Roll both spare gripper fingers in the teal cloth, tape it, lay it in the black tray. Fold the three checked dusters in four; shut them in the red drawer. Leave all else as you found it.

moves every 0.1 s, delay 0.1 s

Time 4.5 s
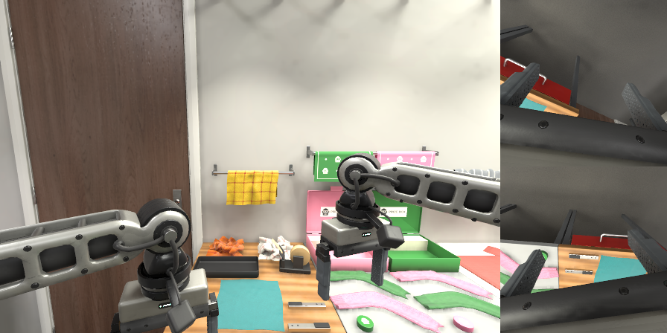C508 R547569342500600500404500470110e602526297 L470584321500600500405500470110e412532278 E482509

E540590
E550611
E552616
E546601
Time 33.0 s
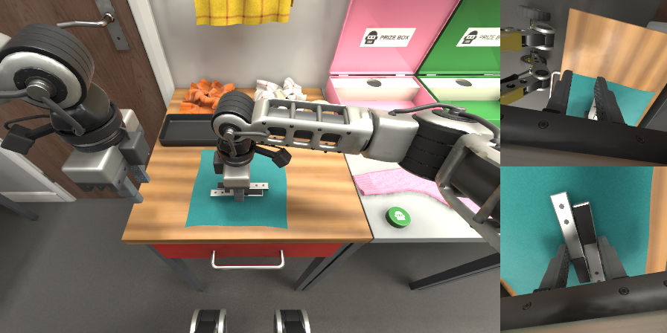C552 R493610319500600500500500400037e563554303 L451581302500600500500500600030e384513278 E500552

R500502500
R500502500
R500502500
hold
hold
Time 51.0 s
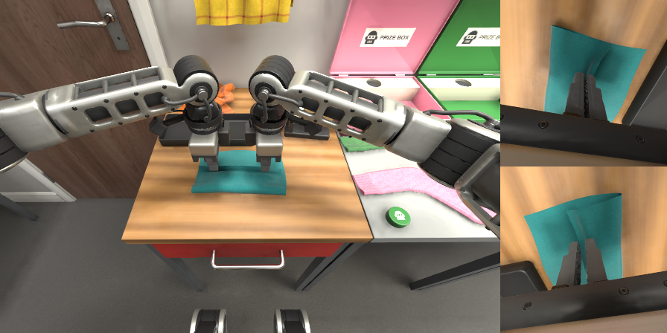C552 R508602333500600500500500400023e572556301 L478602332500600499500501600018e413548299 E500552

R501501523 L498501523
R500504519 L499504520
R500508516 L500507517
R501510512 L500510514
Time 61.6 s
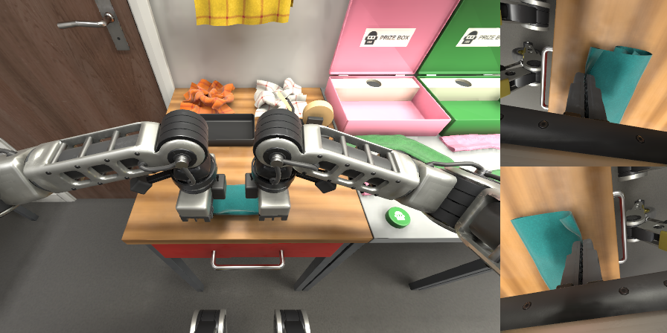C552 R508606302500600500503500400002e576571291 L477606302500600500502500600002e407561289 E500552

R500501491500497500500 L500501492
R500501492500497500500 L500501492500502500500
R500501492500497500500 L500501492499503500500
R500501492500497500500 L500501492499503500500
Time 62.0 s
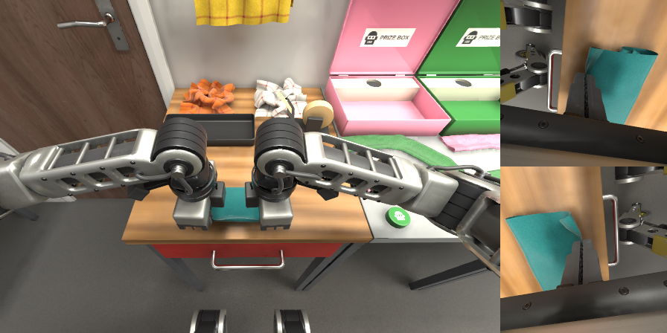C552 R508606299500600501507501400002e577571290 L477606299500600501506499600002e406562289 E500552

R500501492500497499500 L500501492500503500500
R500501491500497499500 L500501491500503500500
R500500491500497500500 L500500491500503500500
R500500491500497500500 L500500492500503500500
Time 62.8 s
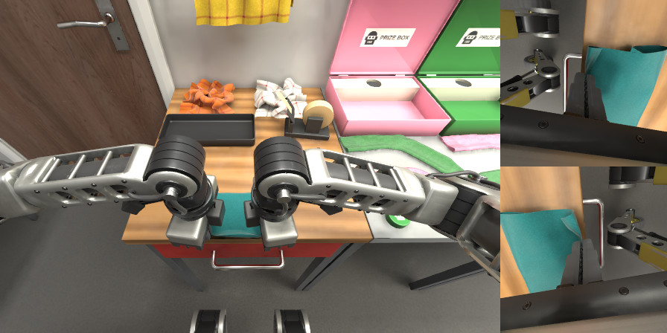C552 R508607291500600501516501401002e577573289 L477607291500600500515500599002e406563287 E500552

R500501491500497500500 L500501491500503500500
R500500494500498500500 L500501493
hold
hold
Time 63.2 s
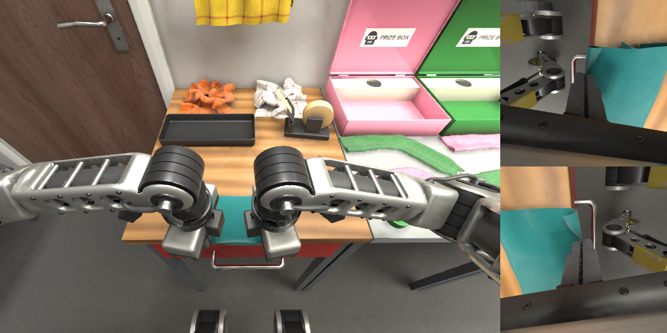C552 R508607288500600500519500402002e577573288 L477607288500600501518500598002e406564287 E500552

R500500500500500500520 L500500500500500500520
hold
hold
hold
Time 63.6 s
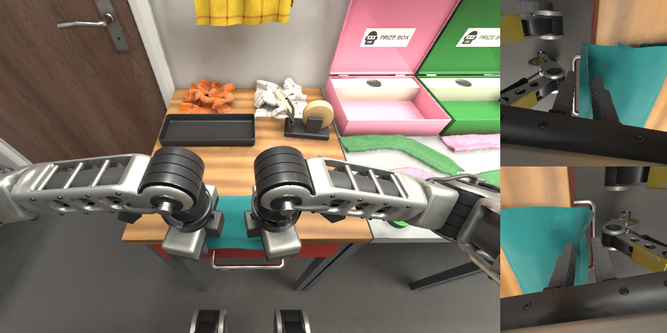C552 R508607288500600500520500402022e577573288 L477607288500600500518500598022e406564287 E500552

hold
hold
R500492500e497504498 L500492500
R501485499e494505498 L499485500e502501501
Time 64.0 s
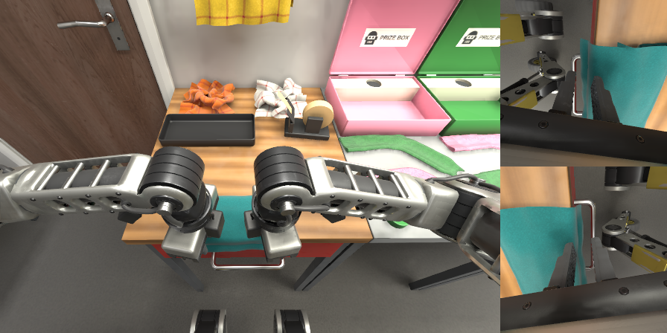C552 R508607288500600500520500402022e577573288 L477607288500600500518500598022e406564287 E500552

R504483500e497502500 L496483500499501500500e500501500
R507485503500500500500e504495503 L493484502
R513486506e513488505 L487486507
R520488510500501500500e523482505 L480488510500499500500
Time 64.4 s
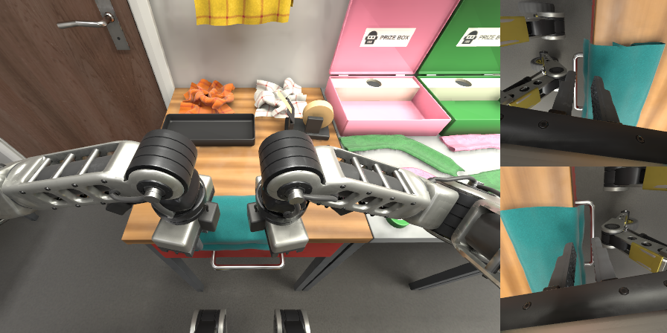C552 R510600288500600500520500402022e576574288 L475600288500600500519500598022e405563287 E500552

R526489513e531475504 L474490513
R528490515e536468503 L472490515
R529491516e536465500 L472491515
R529491516500501500500e533471494 L471491515500499500500
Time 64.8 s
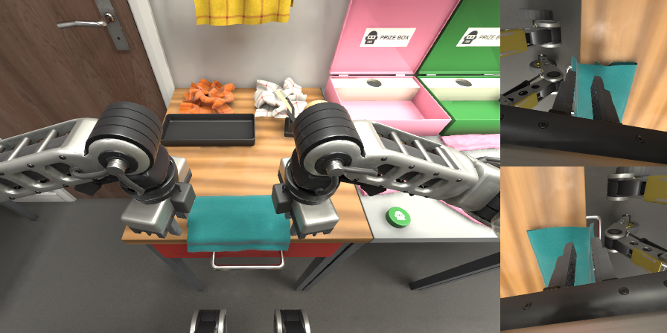C552 R520595293500600500519500402022e589563290 L465595293500600500518500598022e395557283 E500552

R529491515 L471491516
R527491514 L474492515
R516495509 L484495509
R505498504 L494498503
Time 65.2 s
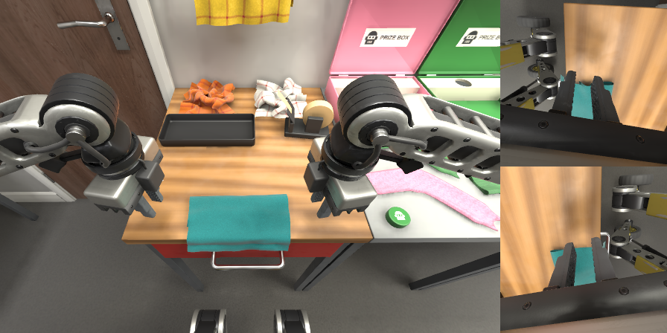C552 R532591300500600500518500402022e601554286 L453591300501600500518500598022e386551276 E500552

L499500500
R500500500
R501500499 L503501500500499501540
R506499498500495500500 L516502503500498501540
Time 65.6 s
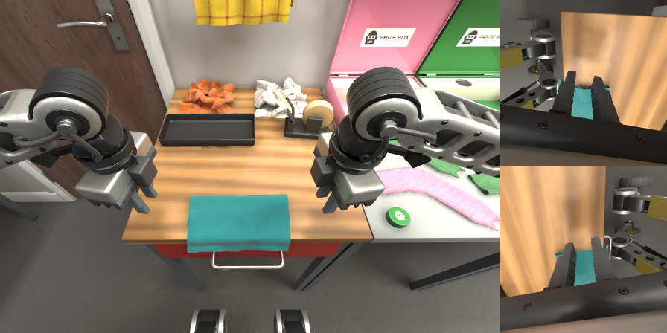C552 R534591301500600500518500402022e602553285 L451591301500600500517500598022e385550275 E500552

R512498498500491500500 L530504507500496500527
R515498498500489500500 L537505509500495500500
R515498497500488500500 L537504509500495500500
R514497497500489499500 L537504508501495500500
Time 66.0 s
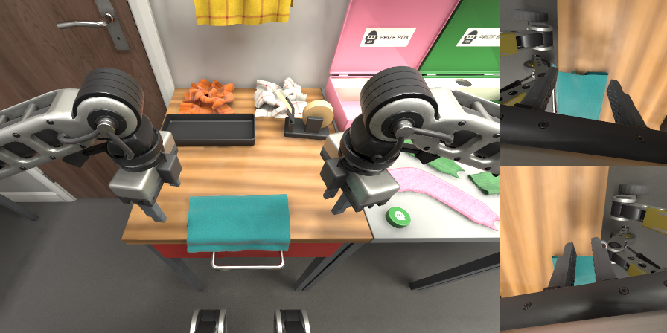C552 R539590300500600500531500405022e608551281 L464593304500600499511501599066e398556287 E500552

R514497497500489499500 L537505508501495500500
R514497497500489500500 L536506508500496500500
R515498497499488500500 L534507507500496500500
R515499497499486500500 L530510505500496500500
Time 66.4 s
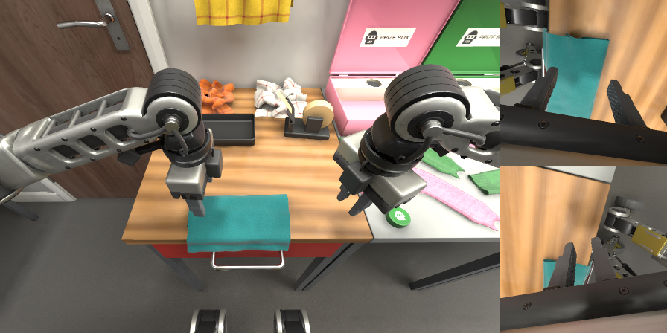C552 R545589298500600500547500412022e613548276 L480595307499600500505500600066e414559295 E500552

R514499497500484500500 L525513504501497500500e525514503
R513499497500483500500 L521515503501498500500e522518498
R512500498500483500500 L517515502500498499500e517516496
R510500498500486500500 L511514501e510511497
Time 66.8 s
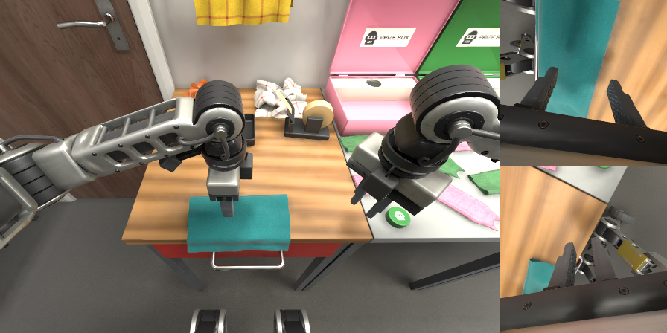C552 R550589297500600500564500423022e616546271 L489600309499600500501500600066e422564295 E500552

R507500498500490500500 L506512500
R505500498500492500500 L502510500
R505500499500492500500 L501509500
R505500499500491500500 L500509500
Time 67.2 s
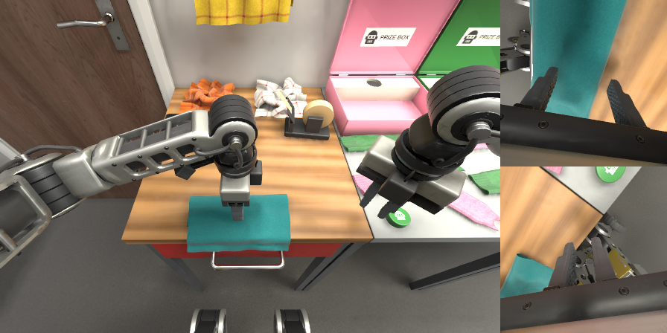C552 R554588296500600500577500436022e619544268 L493605309500600500499500600066e424567294 E500552

R504500498500491500500 L500509500
R504500498500492500500 L499509500
R504500499500492500500 L499509500
hold
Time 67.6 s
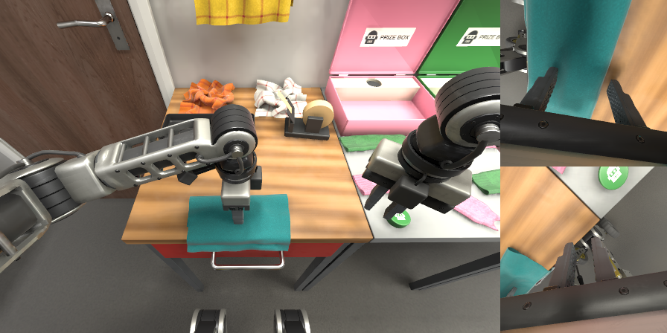C552 R556588296500600500584500446022e621542265 L493609309500600500500500600066e424569293 E500552

hold
hold
hold
L500501500
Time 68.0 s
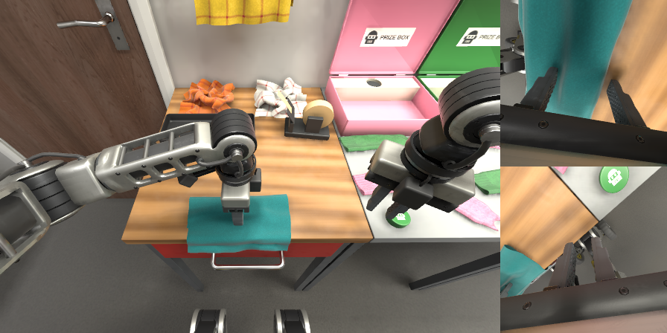C552 R556588296500600500586500450022e621542265 L493610309500600500500500600066e424569293 E500552

hold
hold
hold
L500501500
hold
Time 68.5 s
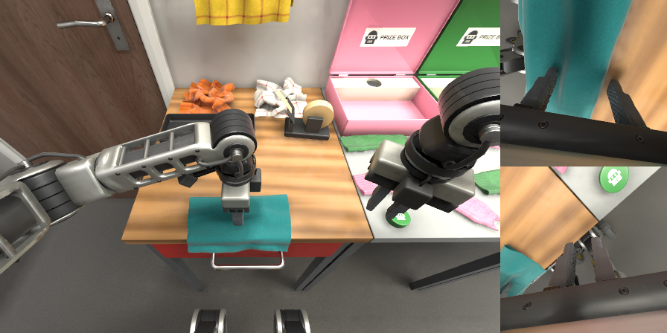C552 R556588296500600500586500450022e621542265 L493610309500600500500500600066e424569293 E500552

hold
L500501500500500500492
hold
hold
L500501501501500500492
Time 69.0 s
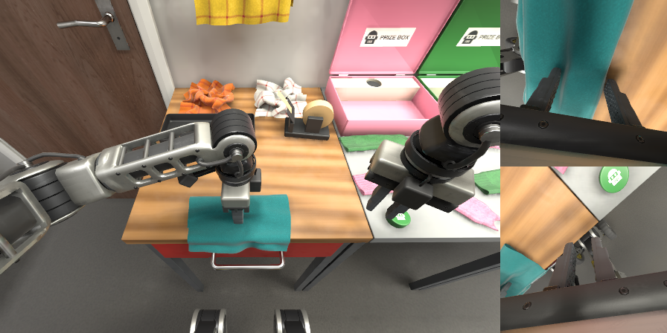C552 R556588296500600500586500450022e621542265 L493610309500600500500500600058e424569293 E500552

hold
L500501500500500500492
hold
L500501500500500500492
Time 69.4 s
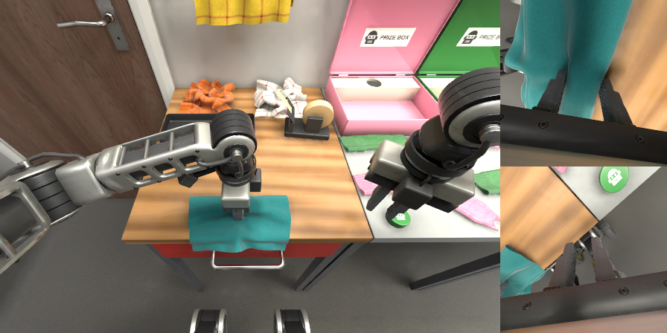C552 R556588296500600500586500450022e621542265 L493610309500600500500500600043e424569293 E500552

L500500500
hold
L500501500
L500501500500500500492
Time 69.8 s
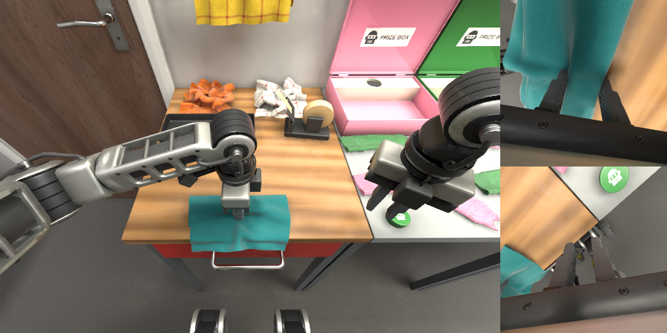C552 R556588296500600500586500450022e621542265 L493610309500600500500500600040e424569293 E500552

hold
hold
hold
hold
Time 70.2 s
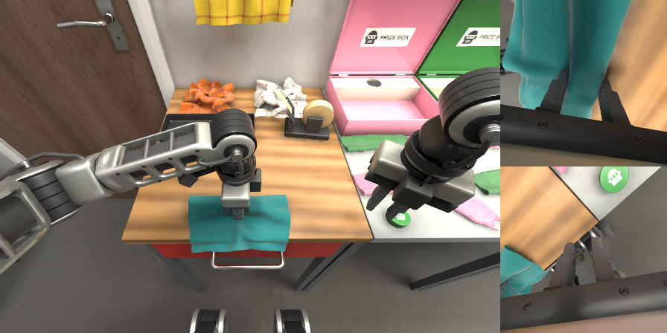C552 R556588296500600500586500450022e621542265 L493610309500600500500500600039e424569293 E500552

hold
hold
hold
hold
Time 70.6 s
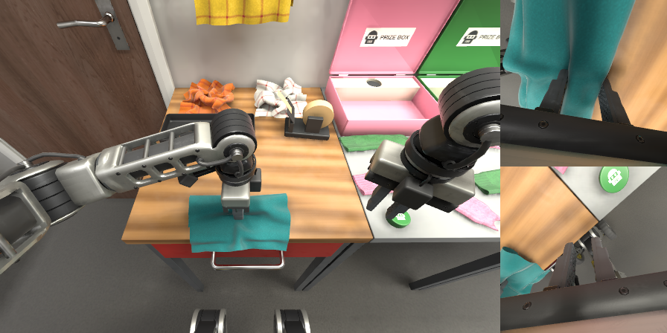C552 R556588296500600500586500450022e621542265 L493610309500600500500500600039e424569293 E500552

hold
hold
hold
L500496500
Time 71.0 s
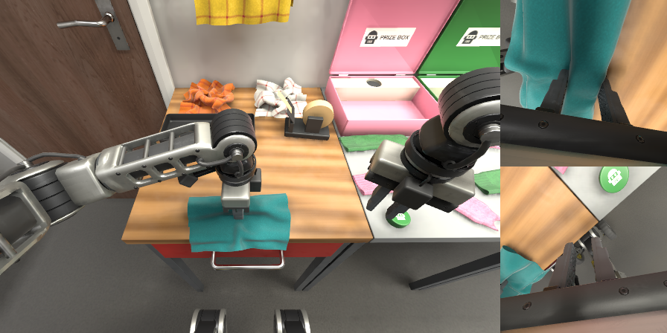C552 R556588296500600500586500450022e621542265 L493610309500600500500500600039e424569293 E500552

L500491500
L501488500501500500500
L501488500
L500488499
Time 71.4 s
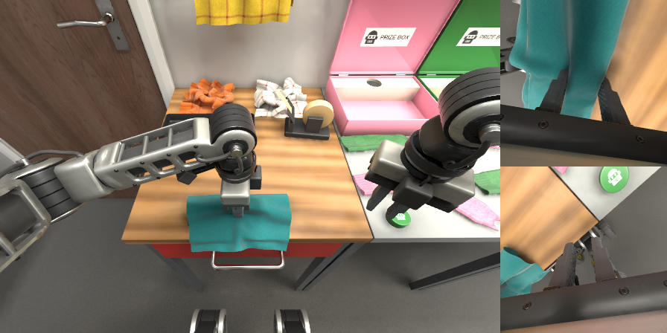C552 R556588296500600500586500450022e621542265 L493608309500600500500500600039e424568293 E500552

L500487499
L500485499e503498502
L501483499500501500500e505500501
L500482498e506501501
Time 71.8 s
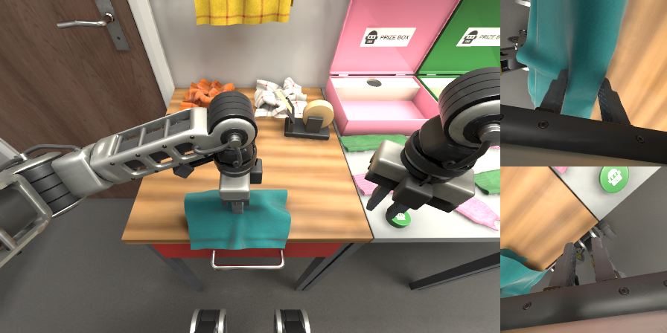C552 R556588296500600500586500450022e621542265 L493602308500600500500500600039e425567295 E500552

L500482498500501500500e506501502
L500482498500501500500e506500502
L500486499500501500500e504497503
L500493500500501500500
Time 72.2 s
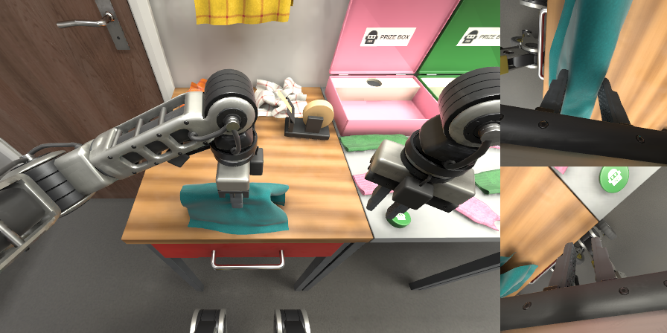C552 R556588296500600500586500450022e621542265 L493594308500600500501500600039e427567295 E500552

hold
hold
hold
hold
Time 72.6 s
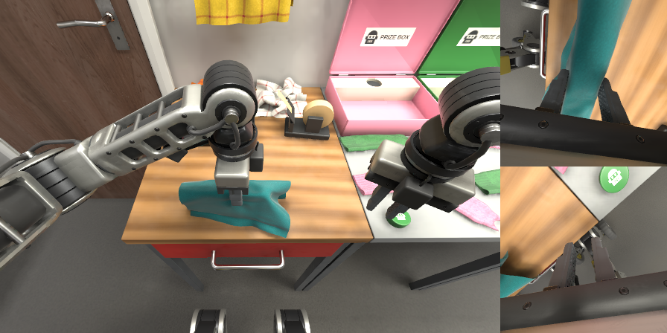C552 R556588296500600500586500450022e621542265 L493592308500600500502500600039e428566296 E500552

L500497503500507500500e496491504
L499494506500514500500e493481509
L499493507500516500500e491476511
L499494506500516500500e492478509
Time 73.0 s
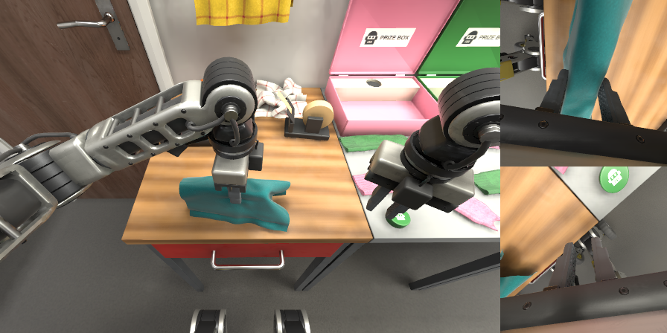C552 R556588296500600500586500450022e621542265 L493592309500600500512500599039e426562298 E500552

L499493506500517500500e493478508
L499493506500517500500e492479507
L499494506500516500500e494478507
L499494506500516500500e494478506
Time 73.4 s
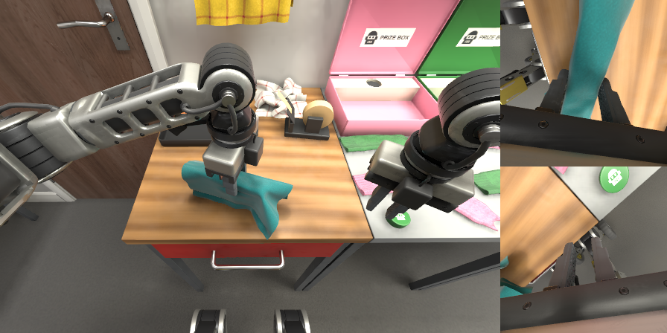C552 R556588296500600500586500450022e621542265 L492589311500600500537500593039e423553301 E500552

L499495505500517500500e495479505
L500496504500517500500e496481504
L500497504500517500500e498489502
L500498504500517500500e499494501
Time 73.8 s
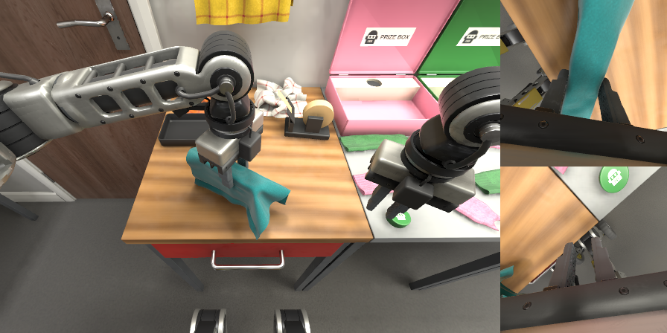C552 R556588296500600500586500450022e621542265 L492587314500600500559500581039e421544304 E500552

L500499503500517500500
L500498504500517500500
L500498504500517500500
L500498504500517500500
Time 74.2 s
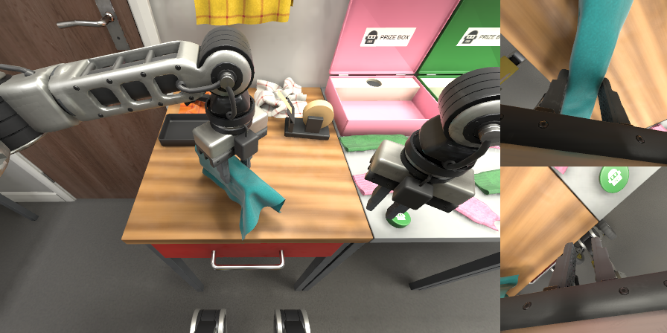C552 R556588296500600500586500450022e621542265 L492586315500600500578500563039e421542304 E500552

L500498503500517500500
L500498503500517500500
L500498503500517500500
L500498504500517500500
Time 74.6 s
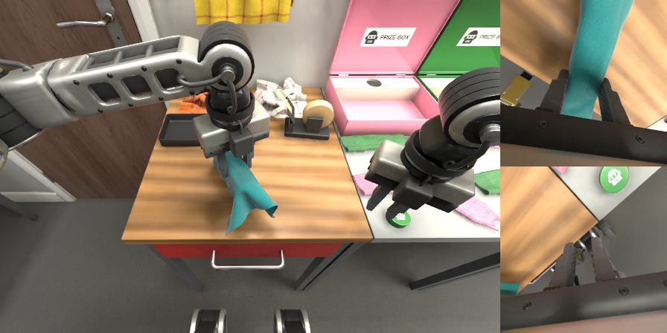C552 R556588296500600500586500450022e621542265 L492586317500600500591500541039e421540304 E500552

L500498504500517500500
L500498504500517500500
L500498503500517500500
L500499503500517500500
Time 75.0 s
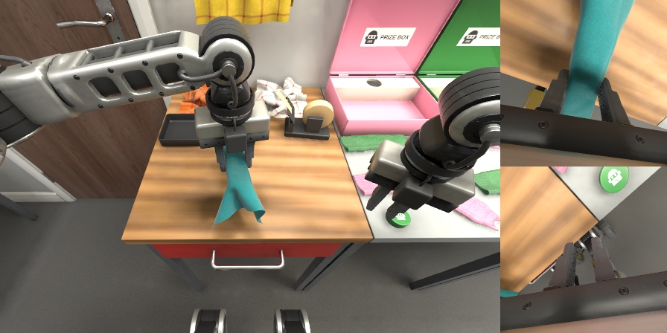C552 R556588296500600500586500450022e621542265 L492585318500600500599500516039e422539305 E500552

L500499504501518500500
L500499504501518500500
L500500504500518500500
L501500504500518500500
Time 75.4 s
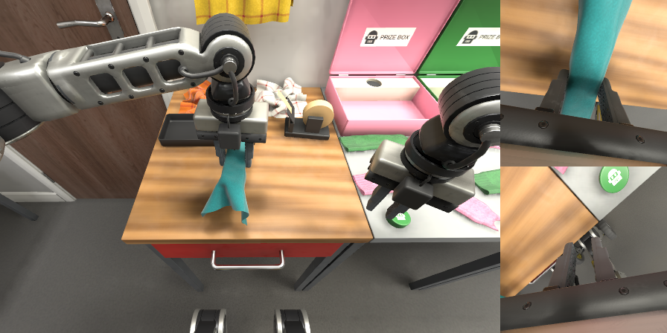C552 R556588296500600500586500450022e621542265 L492585320500600501599500489039e422538305 E500552

L501500504500518500500
L500500504500518500500
L500500504500518500500
L500500504500516500500
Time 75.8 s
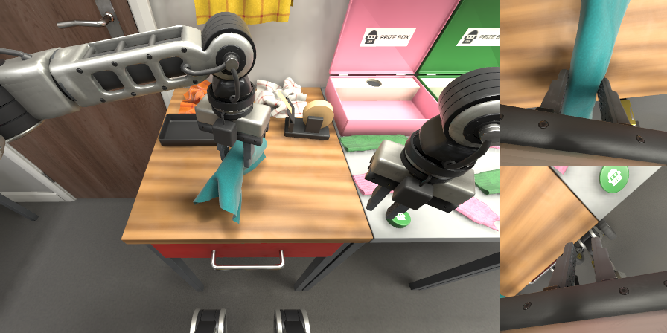C552 R556588296500600500586500450022e621542265 L492585322500600500593500462039e422538305 E500552

L501499503500510500500
L500499501
hold
hold
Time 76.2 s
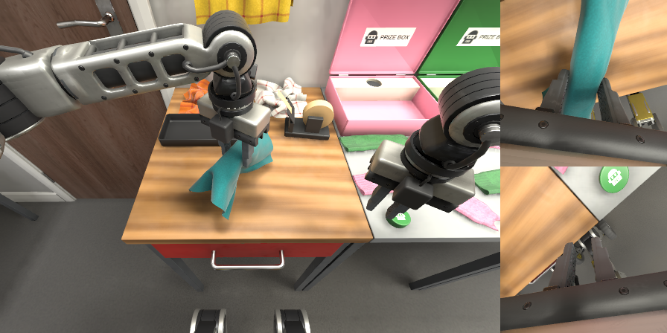C552 R556588296500600500586500450022e621542265 L492585323500600500585500448038e423537305 E500552

L501500501500508500500
L501500503500515500500
L501500504500518500500
L500500504500518500500
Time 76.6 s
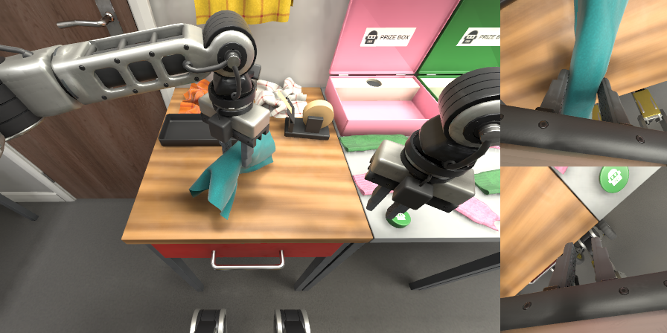C552 R556588296500600500586500450022e621542265 L492585324500600500577500436038e423537305 E500552

L500500504500518500500
L500500504500518500500
L500501505500517500500
L500502506500516500500
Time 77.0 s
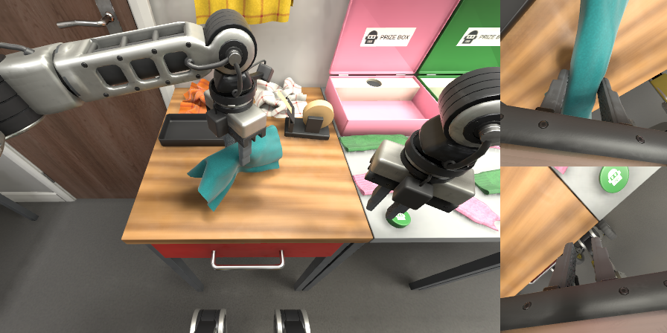C552 R556588296500600500586500450022e621542265 L492585325500600500560500420038e423536305 E500552

L501503506500516500500
L501503505500516500500
L500503505500516500500
L500503506500516500500
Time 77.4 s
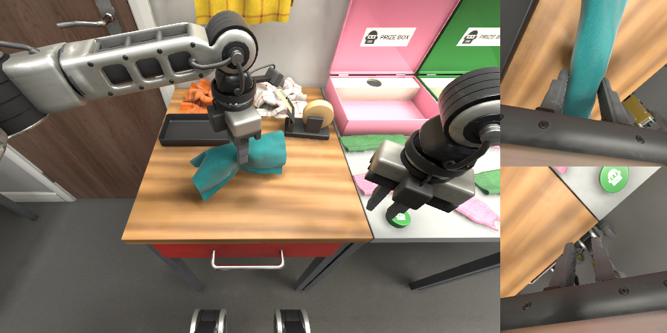C552 R556588296500600500586500450022e621542265 L493587328500600500538500408038e424536306 E500552

L501503506500516500500
L501503506500516500500
L500503504500516500500
L500504503500515500500
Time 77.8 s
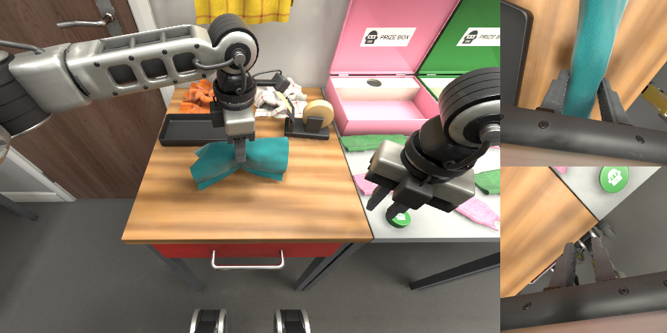C552 R556588296500600500586500450022e621542265 L493588330500600500514500401038e425537306 E500552

L500506499500509500500
L501508495
L500510493
L500510492
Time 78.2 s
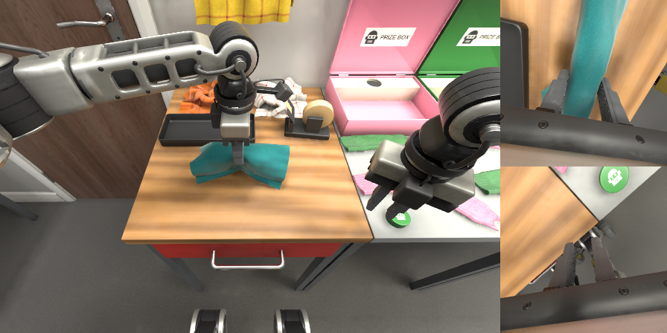C552 R556588296500600500586500450022e621542265 L493591330500600500500500400038e425538306 E500552

L500510491
L500510491
L500511491
L500510491
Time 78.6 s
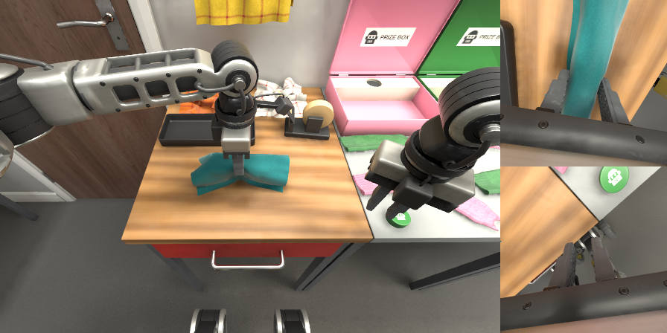C552 R556588296500600500586500450022e621542265 L493595326500600500500500400038e424540305 E500552

L500509490
L500508490
L500508489
L500507488
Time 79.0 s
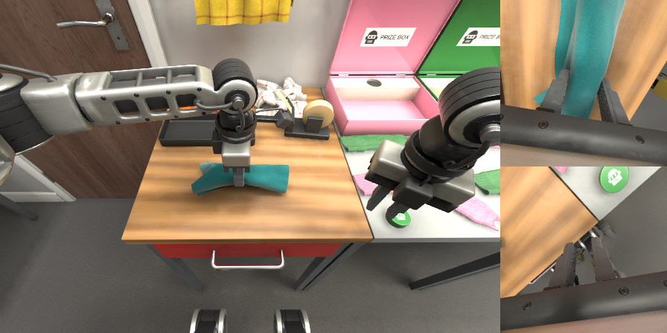C552 R556588296500600500586500450022e621542265 L493600322500600500501500400038e423543304 E500552

L500507488
L500506490
L500504494
hold
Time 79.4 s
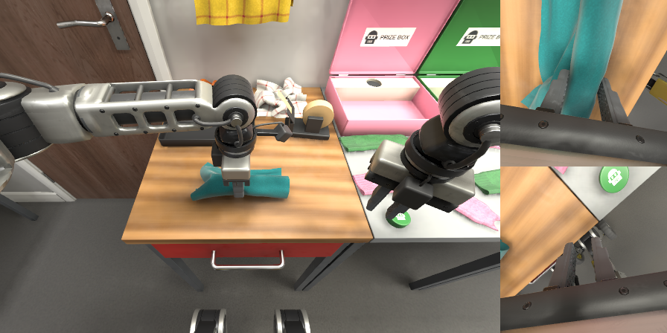C552 R556588296500600500586500450022e621542265 L493603317500600500501500400038e422545304 E500552

hold
hold
L500502497
L500504494
L499505493
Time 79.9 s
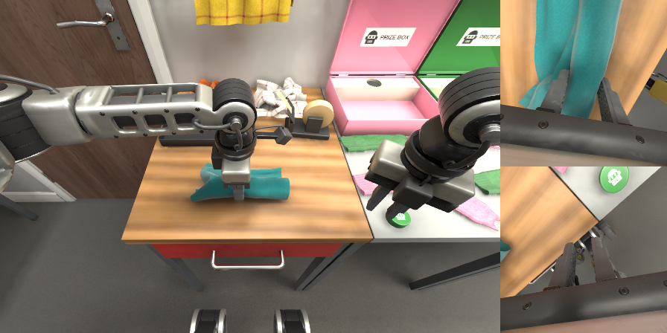C552 R556588296500600500586500450022e621542265 L493604316500600500501500400038e422545303 E500552

L499505494
L500505494500501499500
L500505493
L500505494500500500500
